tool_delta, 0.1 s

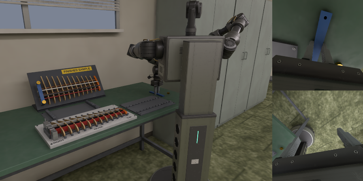R 654 354 1776, 0 100 0, 96 0 27, 110. L 184 550 1710, -1 100 0, 77 1 64, 23. Base. Camera 1383, 0 29 96, 100 0 0

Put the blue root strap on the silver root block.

R500500500 L500500493500500500477 B500500500
